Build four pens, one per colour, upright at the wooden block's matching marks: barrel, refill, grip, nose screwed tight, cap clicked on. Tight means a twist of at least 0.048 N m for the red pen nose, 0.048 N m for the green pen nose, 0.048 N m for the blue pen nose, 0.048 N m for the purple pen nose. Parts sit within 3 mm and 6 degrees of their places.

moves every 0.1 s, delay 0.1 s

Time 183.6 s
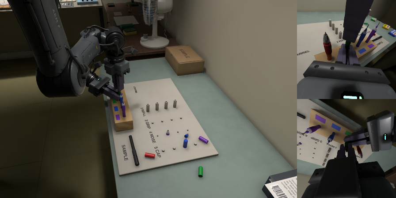C537 R466628439500600500420500560012e446568362 L467639439586534462460499408011e382557507

hold
hold
R500500500500497500500
R500500500500484500500
R500500500500469500500
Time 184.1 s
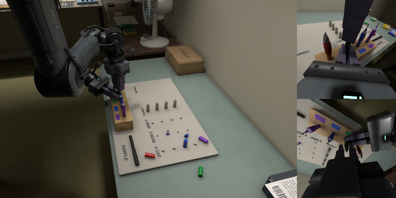C537 R466628439500600500419500559019e445568362 L467639439586534462460500408011e382557507

R499500500500456500500
R500500500500448500500
R500500500500445500500
R500500500500444500500
R500500500500444500500
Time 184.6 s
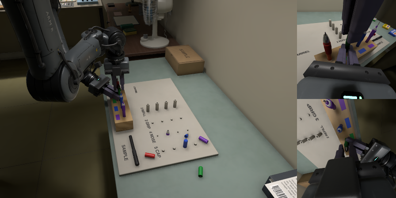C537 R466628439500600500402500478019e442568357 L467639439586534462460500408011e382557507

R501500500500444500500
R500500500500444500500
R500500500500444500500
R500500500500444500500
R500500500500444501500
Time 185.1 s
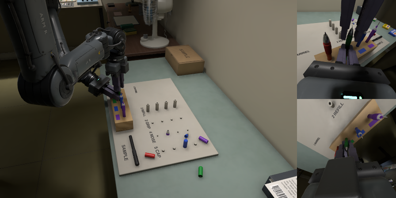C537 R466628439501600500474500403019e440568354 L467639439586534462460500408011e382557507

R499500500500444501500
R500500501500444500500
R500500500500444500500
R500500500500444500500
R499500500500444501500
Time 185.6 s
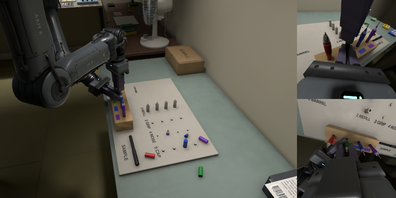C537 R466628439500600500573499432019e438568353 L467639439586534462460500408011e382557507

R500500500500444501500
R500500500500444500500
R500500500500444500500
R500500501500444500500
R500500501500443500500
